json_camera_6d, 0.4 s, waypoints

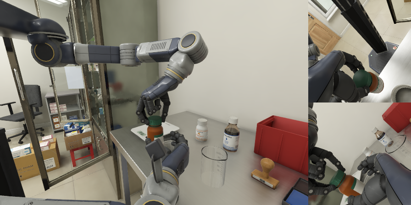R 22 107 418, -37 -22 90, 93 -12 35, 64, tips 15 8 125, 21 86 126, 4 86 125, -12 87 122, -27 89 109. L 2 53 447, 4 97 25, 99 -7 12, 34, tips 17 -22 124, 25 -71 125, 6 -71 125, -10 -43 56, -22 -42 51. Camera 344, -3 -97 -25
{"right": {"position": [0.022, 0.107, 0.418], "rotation": [-0.031, -0.969, -0.246, 0.928, -0.120, 0.354], "gripper": 0.064, "thumb": [0.015, 0.008, 0.125], "index": [0.021, 0.086, 0.126], "middle": [0.004, 0.086, 0.125], "ring": [-0.012, 0.087, 0.122], "little": [-0.027, 0.089, 0.109]}, "left": {"position": [0.002, 0.053, 0.447], "rotation": [-0.138, -0.242, 0.960, 0.990, -0.069, 0.125], "gripper": 0.034, "thumb": [0.017, -0.022, 0.124], "index": [0.025, -0.071, 0.125], "middle": [0.006, -0.071, 0.125], "ring": [-0.010, -0.043, 0.056], "little": [-0.022, -0.042, 0.051]}}

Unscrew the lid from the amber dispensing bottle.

{"right": {"position": [0.023, 0.107, 0.418], "rotation": [-0.031, -0.969, -0.245, 0.928, -0.119, 0.354], "gripper": 0.064, "thumb": [0.015, 0.007, 0.125], "index": [0.021, 0.086, 0.126], "middle": [0.004, 0.085, 0.125], "ring": [-0.012, 0.087, 0.122], "little": [-0.027, 0.089, 0.109]}, "left": {"position": [0.002, 0.053, 0.446], "rotation": [-0.141, -0.242, 0.960, 0.989, -0.071, 0.127], "gripper": 0.020, "thumb": [0.021, -0.063, 0.107], "index": [0.021, -0.047, 0.117], "middle": [0.005, -0.050, 0.116], "ring": [-0.010, -0.043, 0.056], "little": [-0.022, -0.042, 0.051]}}
